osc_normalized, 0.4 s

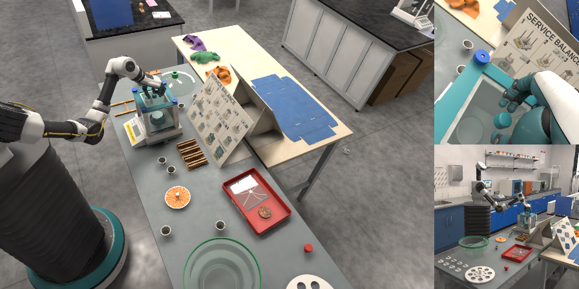R 567 -352 242, 0 -1 -100, 69 -72 0, 35, tips 15 21 124, 24 71 125, 6 72 125, -10 41 61, -21 40 56. Base. Camera -341 -912 1123, 63 16 -76, 31 -95 6

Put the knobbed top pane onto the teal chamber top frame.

[-0.008, 0.010, 0.113, 0.000, 0.000, 0.000, -0.05, 0.000, -0.046, 0.000, 0.000, 0.045, 0.000, 0.000, 0.049, 0.000, 0.000, 0.002, 0.013, -0.001, 0.001, 0.007, 0.000, 0.000, 0.000]
